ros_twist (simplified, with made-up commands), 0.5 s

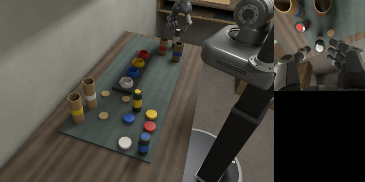R 504 -266 163, 0 0 -100, 100 -7 0, 57, tips 0 -41 176, 30 39 178, 0 39 178, -30 39 178. Base. Camera -109 875 720, 47 -58 -67, -74 -67 5

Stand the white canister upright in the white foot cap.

twist: {linear: {x: -0.001, y: -0.001, z: -0.055}, angular: {x: 0.00, y: 0.00, z: 0.00}}
gripper: {position: 0.023}
thumb: {thumb_x: 0.000, thumb_y: 0.020, thumb_z: -0.002}
index: {index_x: 0.000, index_y: -0.014, index_z: -0.002}
middle: {middle_x: 0.000, middle_y: -0.016, middle_z: -0.001}
ring: {ring_x: 0.000, ring_y: -0.014, ring_z: -0.002}
cmd_vel: {linear: {x: 0.000, y: 0.000}, angular: {z: 0.000}}
